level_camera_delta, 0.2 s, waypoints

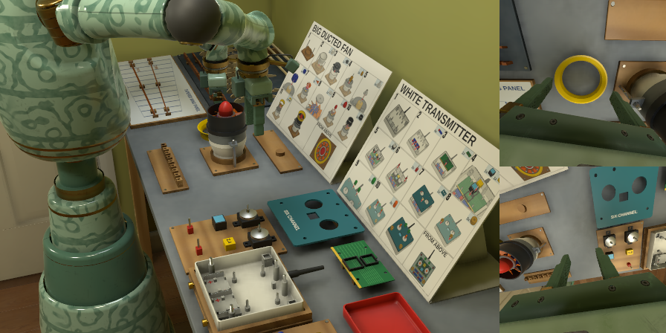R -12 663 1358, -1 100 0, 31 0 -95, 48. L -113 790 1708, -1 100 0, 8 0 -100, 108. Base. Camera 859, -2 49 87, 100 3 0

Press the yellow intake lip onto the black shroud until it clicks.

R500500500 L499521504500500499500 B500500500
